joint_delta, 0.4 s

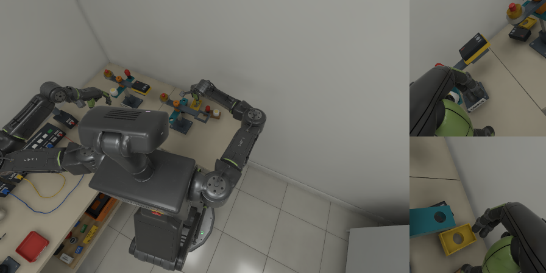R joints 86 18 -94 81 65 -52 38, 577 26 162, 0 1 -100, 83 55 1, 49, tips 15 15 124, 24 79 126, 7 79 126, -10 40 66, -22 39 59. L joints 83 114 -67 130 102 -64 2, 308 409 297, 1 -1 -100, -97 26 -1, 45, tips 15 -16 124, 24 -77 125, 6 -77 125, -10 -40 66, -22 -39 59. Torso joints 452. Base. Camera -96 -225 1017, 46 14 -88, 27 -96 -1

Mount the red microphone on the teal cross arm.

R450540488472416504599501t500499500i500500500m500500500r500500500l501500500 L500500499499500501498501t500500500i500499500m500499500r500500500l500500500 B500500500
